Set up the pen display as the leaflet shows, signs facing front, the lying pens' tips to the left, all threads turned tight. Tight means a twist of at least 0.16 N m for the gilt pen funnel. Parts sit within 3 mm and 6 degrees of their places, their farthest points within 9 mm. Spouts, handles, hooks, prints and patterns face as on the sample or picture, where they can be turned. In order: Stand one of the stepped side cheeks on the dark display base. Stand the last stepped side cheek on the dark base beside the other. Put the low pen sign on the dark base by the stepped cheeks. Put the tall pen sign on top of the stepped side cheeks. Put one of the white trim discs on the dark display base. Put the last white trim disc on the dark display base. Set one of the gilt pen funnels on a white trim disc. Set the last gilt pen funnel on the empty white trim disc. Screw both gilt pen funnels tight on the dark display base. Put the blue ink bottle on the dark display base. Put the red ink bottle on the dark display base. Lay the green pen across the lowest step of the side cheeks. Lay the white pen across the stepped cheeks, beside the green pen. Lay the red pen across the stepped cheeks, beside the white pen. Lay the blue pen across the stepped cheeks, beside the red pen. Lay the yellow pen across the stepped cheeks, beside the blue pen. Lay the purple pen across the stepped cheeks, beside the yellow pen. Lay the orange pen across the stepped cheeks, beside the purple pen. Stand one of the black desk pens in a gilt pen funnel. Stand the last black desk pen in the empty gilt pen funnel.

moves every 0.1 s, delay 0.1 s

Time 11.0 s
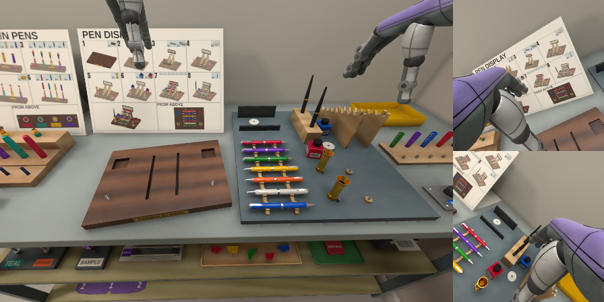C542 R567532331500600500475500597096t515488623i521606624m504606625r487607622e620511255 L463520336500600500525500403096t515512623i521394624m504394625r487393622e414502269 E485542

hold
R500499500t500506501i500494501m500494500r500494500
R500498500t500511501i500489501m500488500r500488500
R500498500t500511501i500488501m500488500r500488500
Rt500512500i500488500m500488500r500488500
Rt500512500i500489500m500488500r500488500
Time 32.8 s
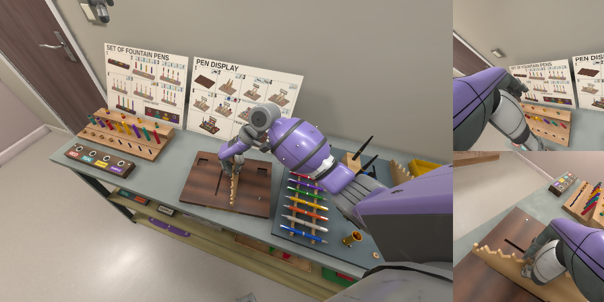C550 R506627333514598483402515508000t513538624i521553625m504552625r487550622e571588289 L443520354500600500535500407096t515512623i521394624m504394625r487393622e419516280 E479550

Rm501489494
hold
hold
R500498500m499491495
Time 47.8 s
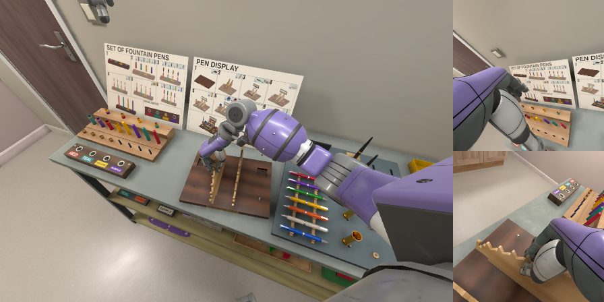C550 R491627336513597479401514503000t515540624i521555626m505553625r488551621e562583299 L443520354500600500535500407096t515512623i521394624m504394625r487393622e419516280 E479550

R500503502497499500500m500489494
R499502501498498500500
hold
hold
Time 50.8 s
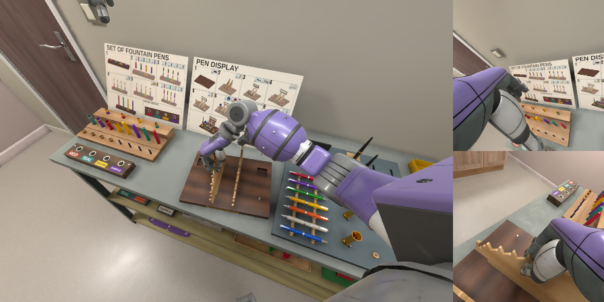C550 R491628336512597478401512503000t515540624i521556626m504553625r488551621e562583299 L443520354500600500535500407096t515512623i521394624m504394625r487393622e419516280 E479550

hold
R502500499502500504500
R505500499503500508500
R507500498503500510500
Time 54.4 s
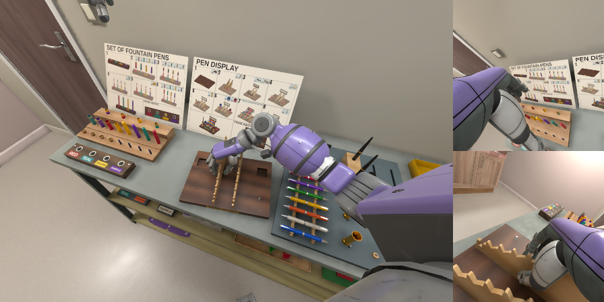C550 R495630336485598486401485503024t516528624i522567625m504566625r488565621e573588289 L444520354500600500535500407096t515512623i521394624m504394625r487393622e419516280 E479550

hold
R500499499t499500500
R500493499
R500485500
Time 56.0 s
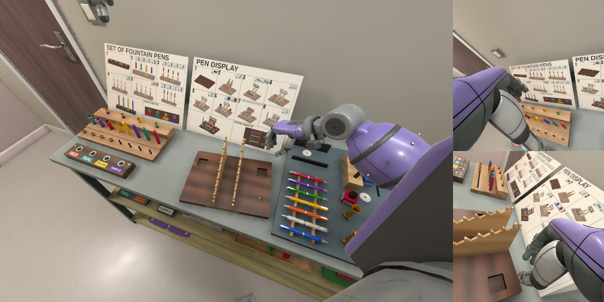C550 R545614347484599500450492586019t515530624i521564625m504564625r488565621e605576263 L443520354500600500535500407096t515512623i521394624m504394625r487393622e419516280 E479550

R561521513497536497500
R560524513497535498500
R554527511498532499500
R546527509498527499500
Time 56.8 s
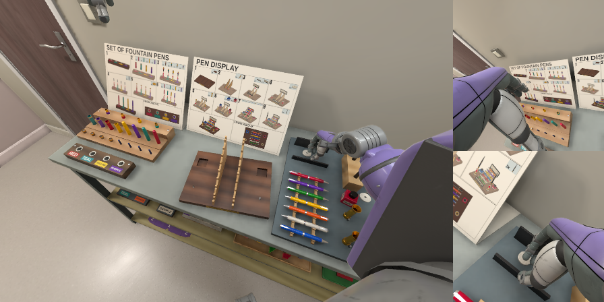C550 R580630354489599504517498598019t515530624i521564625m504564625r488565621e598585255 L443520354500600500536500407096t515512623i521394624m504394625r487393622e419516280 E479550

hold
hold
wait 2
R500508500
R501515500
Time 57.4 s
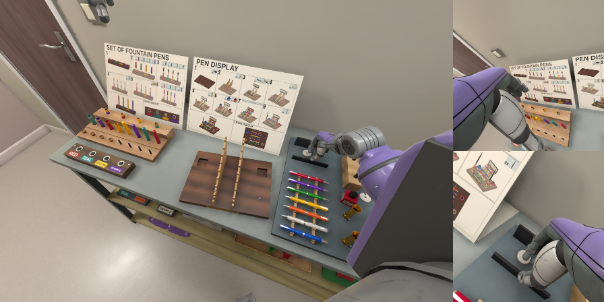C550 R580630354489599504517497598019t515530624i521564625m504564625r488565621e598585254 L443520354500600500535500407096t515512623i521394624m504394625r487393622e419516280 E479550

R501518500
R500516500t500502500i500497500m500497500r500498500
R499511500t500504500i500495500m500495500r500495500
Rt500504500i500495500m500495500
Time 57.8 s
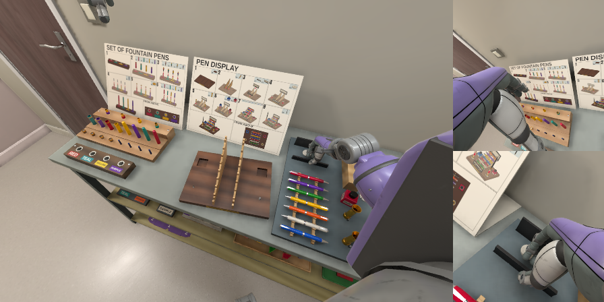C550 R580637354489599504517498598017t515531624i521563625m504563625r488564621e596587254 L443520354500600500535500407096t515512623i521394624m504394625r487393622e419516280 E479550

R500500500t500504500i500495500m500495500r500495500
Rt500504500i500495500m500495500r500495500
Rt500504500i500495500m500495500r500495500
Rt500504500i500494500m500495500r500495500
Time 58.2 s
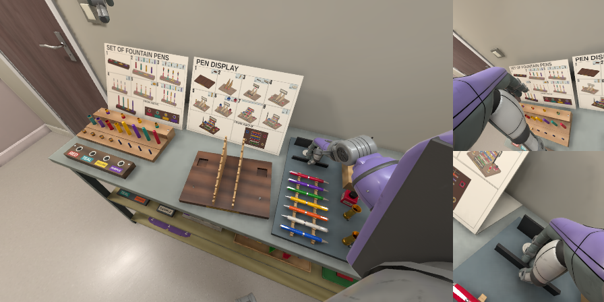C550 R580638354489599504517498598006t515536624i521557626m504556625r488557622e596587254 L443520354500600500535500407096t515512623i521394624m504394625r487393622e419516280 E479550

Rt500501500i500498500m500499500r500494500
Rt501517493i499489495m501496497r500494500
Rt504533484i499481490m501492495
R500500500t506542475i498474486m501488493
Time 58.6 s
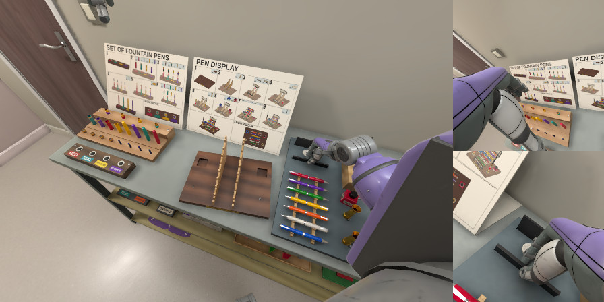C550 R580638354489599504517498598001t515538624i520555626m504553625r488551622e596587254 L443520354500600500535500407096t515512623i521394624m504394625r487393622e419516280 E479550

R500495500t506539476i500474486r501493496
R500489500i501473486m501487493r501492496
R500483499
R499480499500498500500r501494497
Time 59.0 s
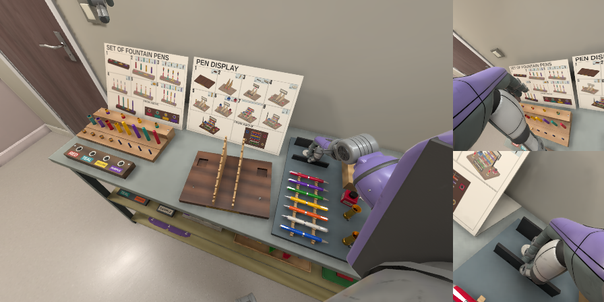C550 R580635354489599504517498598000t517540623i521555626m506553625r487549621e597586254 L443520354500600500535500407096t515512623i521394624m504394625r487393622e419516279 E479550

R495473498500486500500
R490470495499470500500
R484474492499458500500e531460511
R480481490500451500500e522465517
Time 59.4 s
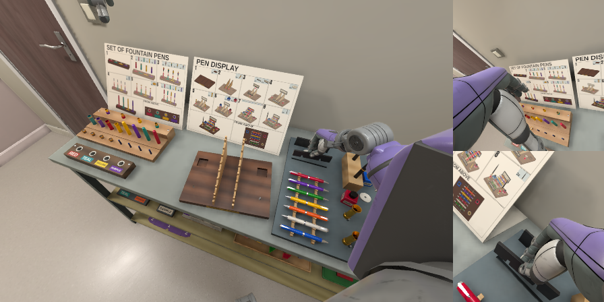C550 R577624352489599501488498599000t518540623i521556626m507553624r487548621e607574257 L443520354500600500535500407096t515512623i521394624m504394625r487393622e419516280 E479550

R478486489500448501500t502538477i498472485e512474523
R475487489500447501500e503482530
R473488488500447501500e495490535
R470489486500446501500
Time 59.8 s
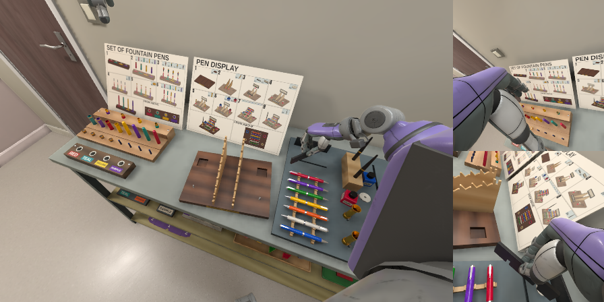C550 R567618347491599493423498564000t518540623i521556626m507553624r487548621e609566269 L443521354500600500536500407096t515512623i521394624m504394625r487393622e419516280 E479550

R467491484499447501500
R464490482500446501500
R460492480500447501500
R456494478499448500500
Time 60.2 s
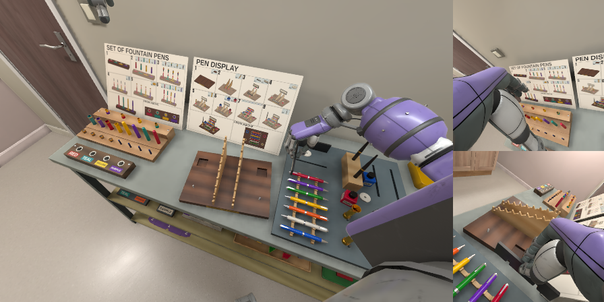C550 R551613339499599488402497483000t518540623i521556626m507553624r487548621e600568284 L443521354500600500536500407096t515512623i521394624m504394625r487393622e419516280 E479550

R450495476499448500500e460510537
R445497473499448500500e461500538
R443501471500451500500e462493537
R444504470499456501500e459491534
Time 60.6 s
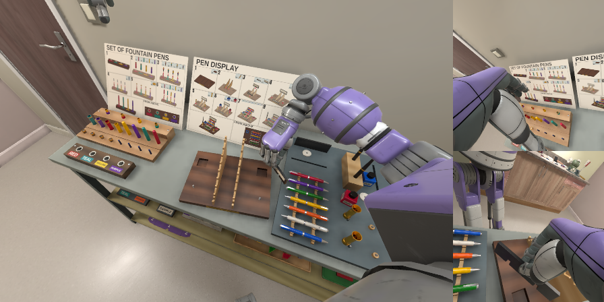C550 R529613328508599490440497420000t518540623i521556626m507553624r487548621e584568300 L443520354500600500536500407096t515512623i521394624m504394625r487393622e419516279 E479550

R443508469499461501500t501538477m498487493r501495498e454492531
R444513470499465500500e450491529
R451520473499472500500e451494521
R459525477499478500500e454503512
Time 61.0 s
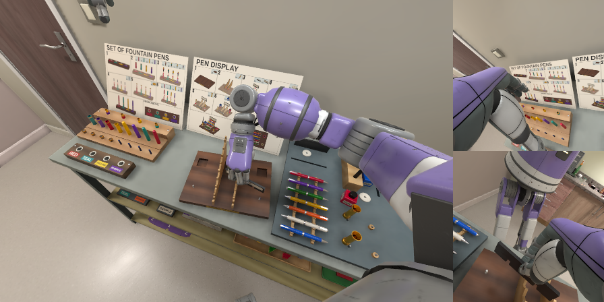C550 R508617317511599493483495402000t518540623i521556626m508553625r487548621e564565312 L443521354500600500536500407096t515512623i521394624m504394625r487393622e419516280 E479550

R473524485500486500500m497486492r502494497
R487520492500493501500
R495510498
Rt500538477i498471484m499488493r500496498
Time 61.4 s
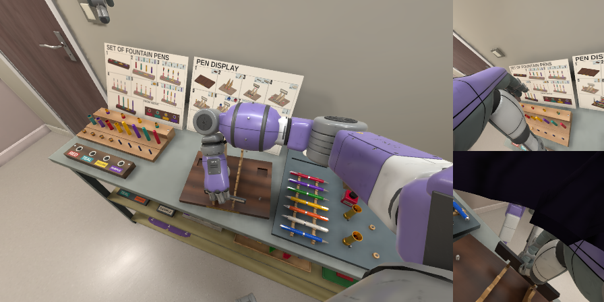C550 R499626311512599495501495400000t518540623i520556626m506552624r489547621e554568312 L444520354500600500535500407096t515512623i521394624m504394625r487393622e419516280 E479550

hold
hold
R500502500498498500500i497472485m496485492r501494497
R500504500497495500500
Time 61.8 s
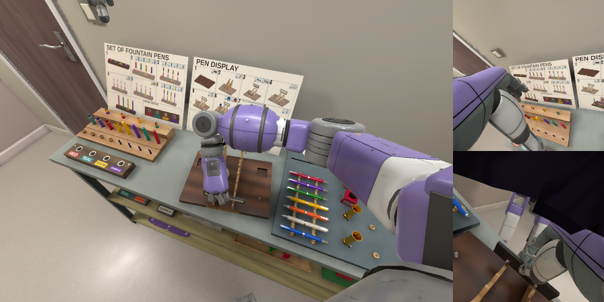C550 R498626311512599495501495400000t518540623i522555626m509552624r488548621e554568312 L444520354500600500535500407096t515512623i521394624m504394625r487393622e419516280 E479550

R499506500497495500500
R499507500498495500500m499489493
R500508500m500490494
R500508500
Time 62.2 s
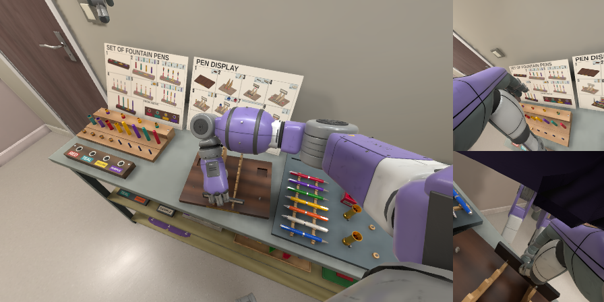C550 R498629311512599492508491401000t517540623i521556626m504552625r488547621e551569312 L443520354500600500536500407096t515512623i521394624m504394625r487393622e419516280 E479550

R500507500
R500506500
R500506500i497471484m499488493
R500507500
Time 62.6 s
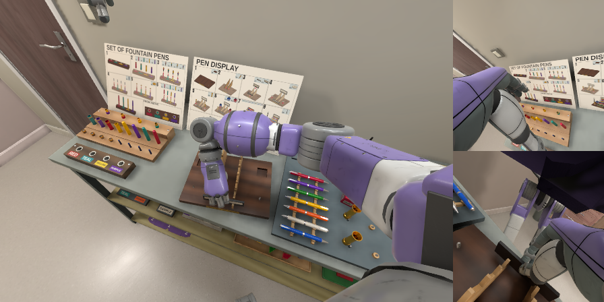C550 R498632311512599492508491401000t517540623i521556626m506552625r488547621e550571311 L443520354500600500535500407096t515512623i521394624m504394625r487393622e419516280 E479550

R500507500
R500507500
R500505500
Rt499537478
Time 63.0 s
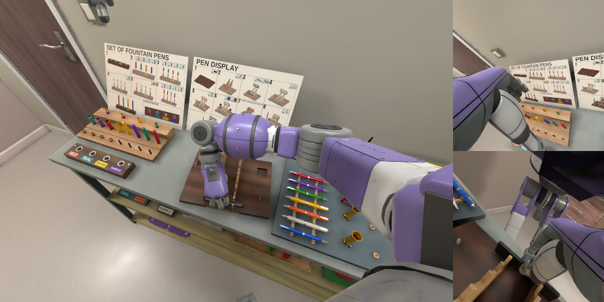C550 R498634312512599492508491401000t517540623i521556626m506552624r488547621e549571311 L443520354500600500535500407096t515512623i521394624m504394625r487393622e419516280 E479550

hold
hold
R501503500
R500501500500500499500t499529485i498477489m499491495r501496498
R500501500t499511496i499492497m499497499r500498499
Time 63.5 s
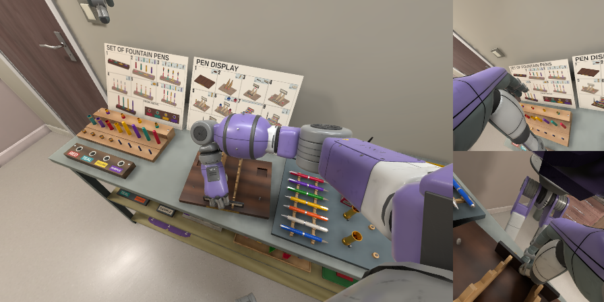C550 R498634311512599492508491401000t517540623i521556626m506552624r488547621e549571311 L443521354500600500535500407096t515512623i521394624m504394625r487393622e419516280 E479550

Rt500499500i500501500m500501500r500501500
Rt500499500i501501500
Rt500499500i501502500m501502500r500502500
Rt500499500i500502500m501502500r500503500
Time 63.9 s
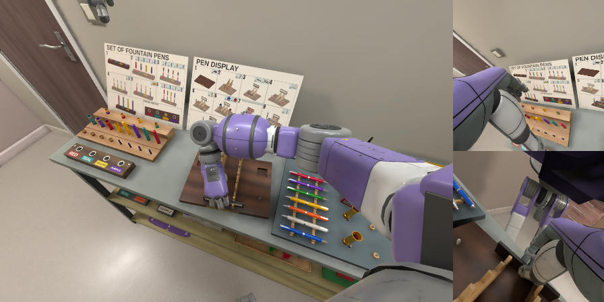C550 R498634311513599492508491401003t518537624i522558626m506554625r488548621e549571311 L444520354500600500535500407096t515512623i521394624m504394625r487393622e419516280 E479550

Rt499495500i500505500m501506500r499508500
Rt498493500i500506499m499507500r500509500
Ri500503499r500510500
Rt498498501m498503501r500508501
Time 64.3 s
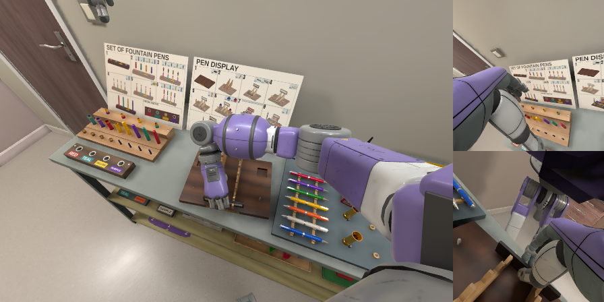C550 R498634311513599492508491401016t516531624i521563625m506561625r488559621e549571311 L444520354500600500535500407096t515512623i521394624m504394625r487393622e419516280 E479550

R500498500
R501492500m499501500
R504483502500504501500t500498500i500501500m499502500r500503500
R515474510500515502500r500502500
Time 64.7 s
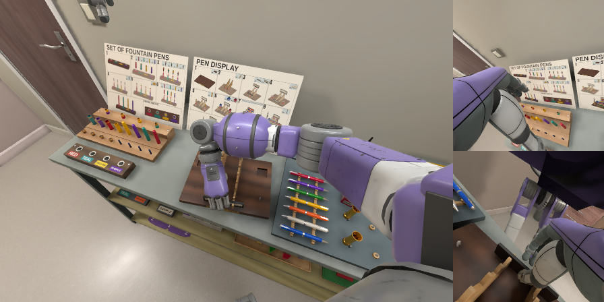C550 R499630311512599492507491401017t515531625i521563625m504562625r487563622e551570311 L444520354500600500535500407096t515512623i521394624m504394625r487393622e419516280 E479550

R528468519501529504500
R540469526503541506500m500501500e572480490
R547471530504549506500e580475479
R551473532505553506500e581471469
